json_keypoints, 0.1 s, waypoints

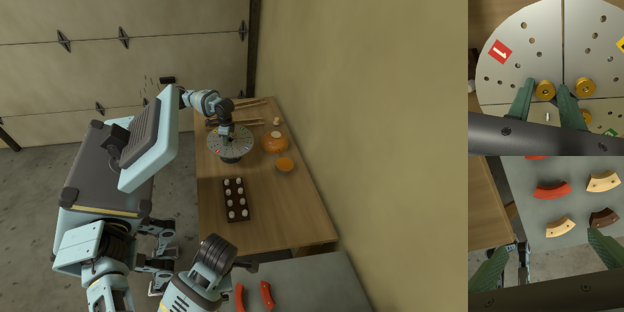R 420 -362 1026, 1 0 -100, 0 -100 0, 110. L 510 301 941, 0 -1 -100, 30 95 -1, 33. Base. Camera 429 -549 1769, 10 66 -74, 99 -15 0
{"right": {"points": [418.9, -362.3, 1145.6, 419.9, -297.0, 1025.7, 419.8, -427.0, 1025.4]}, "left": {"points": [510.0, 301.5, 1060.7, 518.1, 326.0, 940.5, 502.1, 275.7, 940.8]}, "base": [0.0, 0.0, 0.000]}

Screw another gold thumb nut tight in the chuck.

{"right": {"points": [419.8, -362.5, 1145.2, 419.7, -297.4, 1025.2, 419.7, -427.4, 1025.2]}, "left": {"points": [510.1, 301.7, 1060.0, 494.6, 322.0, 939.9, 526.3, 279.8, 940.2]}, "base": [0.0, -0.3, 0.000]}
